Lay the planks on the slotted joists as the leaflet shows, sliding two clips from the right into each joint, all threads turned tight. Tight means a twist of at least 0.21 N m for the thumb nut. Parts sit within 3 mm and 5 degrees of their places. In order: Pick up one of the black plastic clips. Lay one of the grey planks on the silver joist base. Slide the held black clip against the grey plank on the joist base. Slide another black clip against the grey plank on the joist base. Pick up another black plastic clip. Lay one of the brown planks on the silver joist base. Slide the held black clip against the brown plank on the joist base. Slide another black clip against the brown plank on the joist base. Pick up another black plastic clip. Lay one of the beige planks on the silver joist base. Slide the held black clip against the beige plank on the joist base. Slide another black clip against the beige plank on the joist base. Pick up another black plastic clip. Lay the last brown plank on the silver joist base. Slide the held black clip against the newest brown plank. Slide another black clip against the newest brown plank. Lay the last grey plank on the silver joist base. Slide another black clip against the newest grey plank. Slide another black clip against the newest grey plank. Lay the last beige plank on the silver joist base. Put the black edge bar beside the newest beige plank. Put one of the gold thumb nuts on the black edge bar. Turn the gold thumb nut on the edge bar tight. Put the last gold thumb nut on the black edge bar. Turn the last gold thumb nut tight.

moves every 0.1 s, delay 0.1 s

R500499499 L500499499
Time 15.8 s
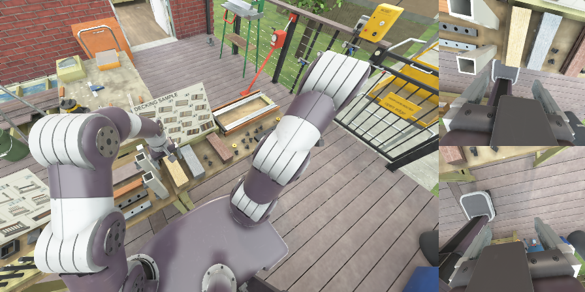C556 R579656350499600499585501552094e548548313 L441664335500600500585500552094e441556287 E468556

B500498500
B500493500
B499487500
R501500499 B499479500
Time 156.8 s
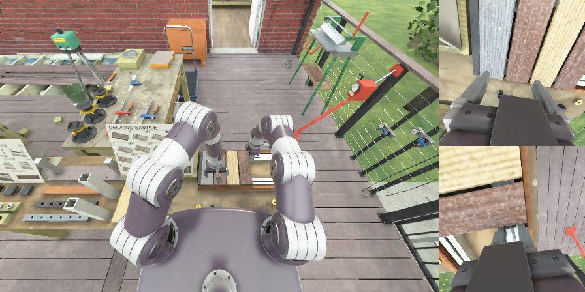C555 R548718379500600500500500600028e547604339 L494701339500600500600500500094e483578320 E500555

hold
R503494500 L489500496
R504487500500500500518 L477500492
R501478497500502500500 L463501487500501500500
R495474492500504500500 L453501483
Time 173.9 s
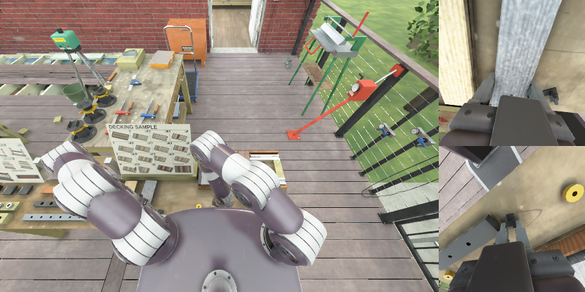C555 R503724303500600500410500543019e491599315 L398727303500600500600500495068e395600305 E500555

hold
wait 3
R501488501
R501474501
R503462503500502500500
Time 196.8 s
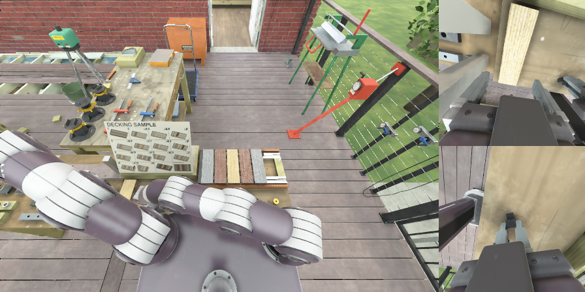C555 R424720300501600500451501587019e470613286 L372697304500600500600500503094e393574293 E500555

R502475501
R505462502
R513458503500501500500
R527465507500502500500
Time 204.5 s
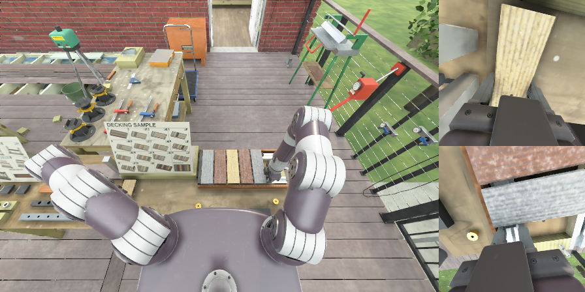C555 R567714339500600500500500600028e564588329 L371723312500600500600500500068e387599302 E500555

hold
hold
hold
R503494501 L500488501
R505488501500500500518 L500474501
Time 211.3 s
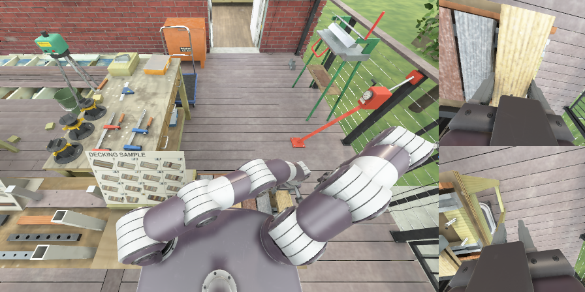C555 R624702316500600500600500500028e600580297 L574703315500600500600500501068e522605290 E500555

hold
hold
hold
hold
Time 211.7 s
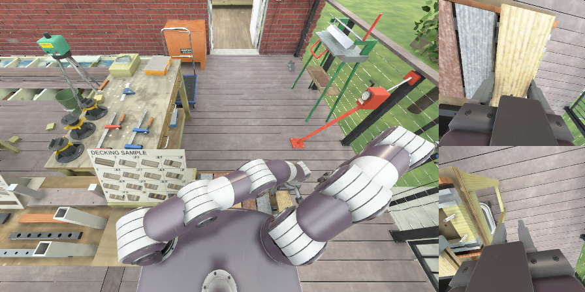C555 R624702318500600500600500500028e600581299 L574703316500600500600500500068e522605292 E500555

hold
L499507498
L500517499
L500523499
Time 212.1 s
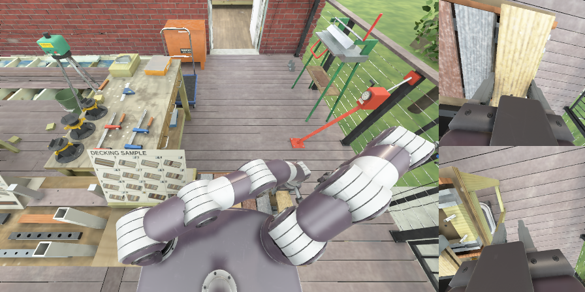C555 R624702318500600500600500500028e600581300 L574705317500600500600500500068e522609292 E500555

L500521499
L499518498
L499514498500500499510
L498507499500500500507
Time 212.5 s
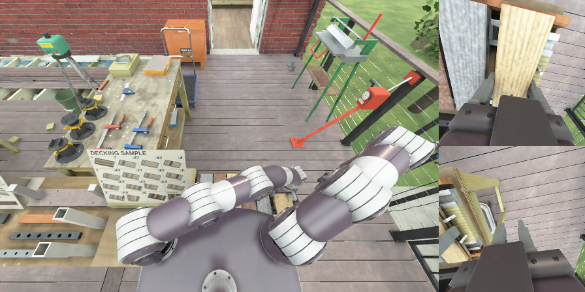C555 R624702318500600500600500500028e600581300 L575714316500600500600500500068e523617292 E500555

hold
hold
L498500498
hold
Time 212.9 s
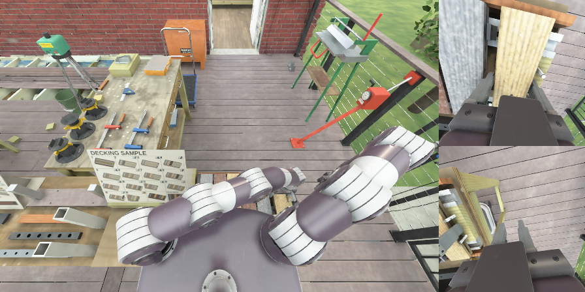C555 R624702318500600500600500500028e600581299 L575715316500600500600500500075e522618292 E500555

hold
hold
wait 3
L498499497
hold
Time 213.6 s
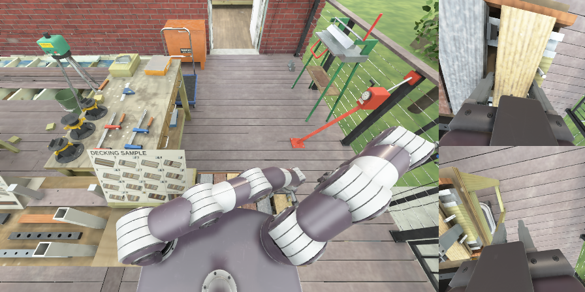C555 R624702318500600500600500500028e600581300 L575715316500600500600500500075e523618292 E500555

hold
hold
L499488499
L499475498
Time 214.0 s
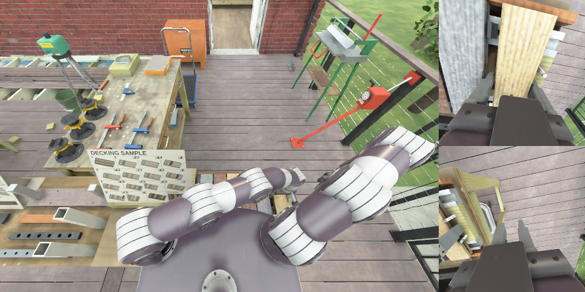C555 R624702318500600500600500500028e600581300 L575715316499600500600501500075e523616292 E500555

L498463498
R497500499 L495461498
R489502499 L485470499
R477505499 L473484499500500500519
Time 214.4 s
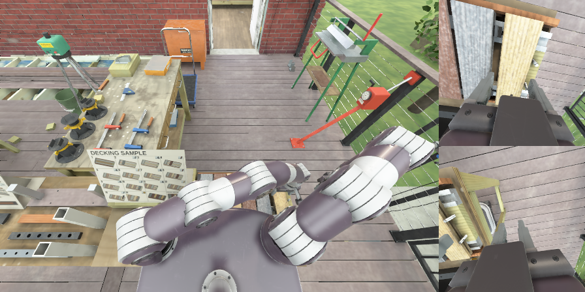C555 R624702318500600500600500500028e600581300 L574702316500600500600500500075e522605292 E500555

R464509499 L458494499
R454512499 L448498500
R448514498 L444499499
R448514498 L444500499
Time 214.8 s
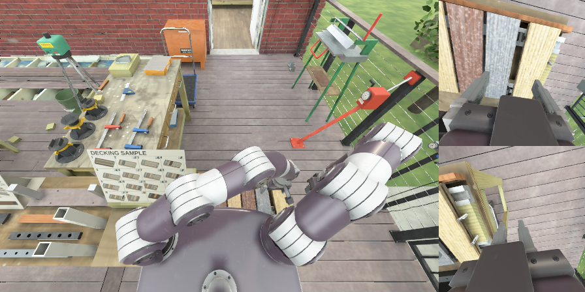C555 R609707318500600500600500500028e594582306 L557698316501600500600499500094e514587294 E500555

R454512498 L444500499
R463509498 L443500499
R474505499 L443500499
R482502499 L444501499
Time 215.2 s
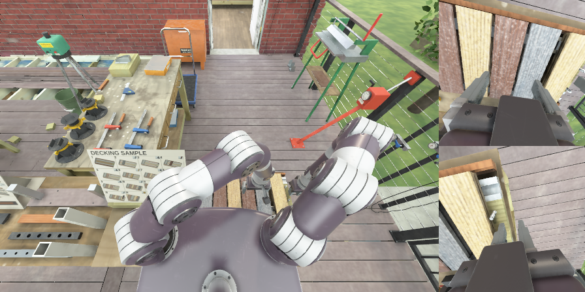C555 R591711317500600500600500500028e587584312 L534698316501600500600499500094e505578297 E500555

R487500500 L444501499
R489500499 L443500499
R492499499 L443500500
L443501499
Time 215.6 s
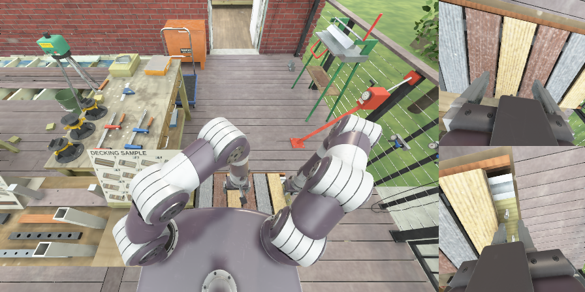C555 R587712317500600500600500500027e584584313 L514698316501600500600499500094e497574301 E500555

L443501499
L445501499
L455501499
L466501499
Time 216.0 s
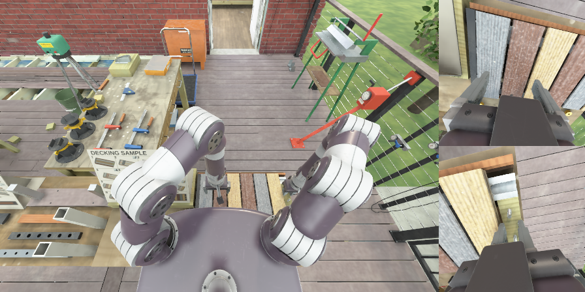C555 R586711317500600500600500500028e584584313 L489698316500600500600500500094e483571308 E500555

L481500499
hold
hold
L500500500
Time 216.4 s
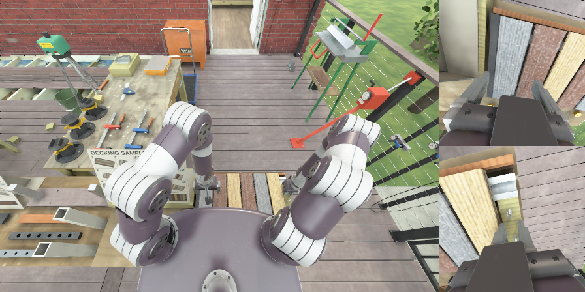C555 R586711317500600500600500500028e584584313 L483698315500600500600500500094e480571309 E500555

hold
Le504500507
hold
hold
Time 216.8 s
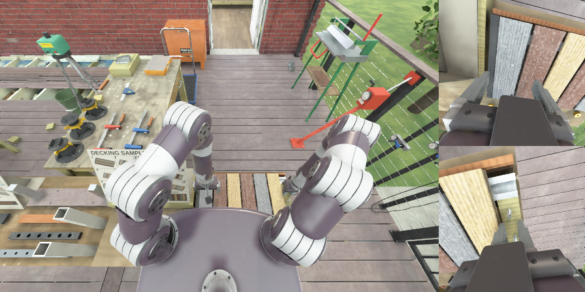C555 R586711317500600500600500500028e584584313 L483698316500600500600500500094e481571311 E500555

hold
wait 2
R499500497
L499501499
R499500497
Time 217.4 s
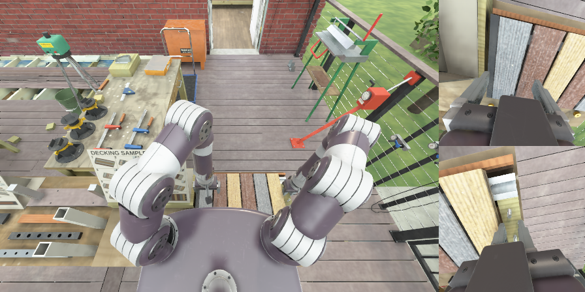C555 R586711317500600500600500500028e584584313 L483698316500600500600500500094e481571311 E500555

hold
hold
hold
R505495499
R510489499
